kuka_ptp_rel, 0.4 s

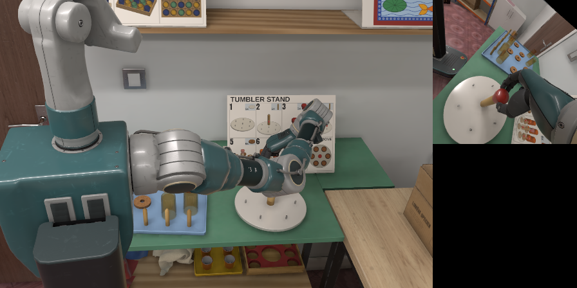R joints 32 51 8 48 71 -111 -107, 442 -529 1071, -2 0 -100, 17 98 0, 32, tips 15 23 124, 24 70 125, 6 70 125, -10 41 65, -21 39 58. Torso joints 917. Base. Camera -535 -111 1867, 81 -18 -56, -19 -98 4

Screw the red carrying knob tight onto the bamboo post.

PTP_REL {A1 -21.19, A2 -5.34, A3 19.69, A4 24.57, A5 -3.62, A6 17.84, A7 41.22}
GRIP(15.8)
SET_thumb({thumb_x 0.0, thumb_y 8.1, thumb_z -3.1})
SET_index({index_x -1.1, index_y -5.1, index_z -0.8})
SET_middle({middle_x -1.0, middle_y -4.6, middle_z -1.1})
SET_ring({ring_x 0.0, ring_y 0.0, ring_z -2.4})
SET_little({little_x 0.4, little_y 0.1, little_z -1.9})
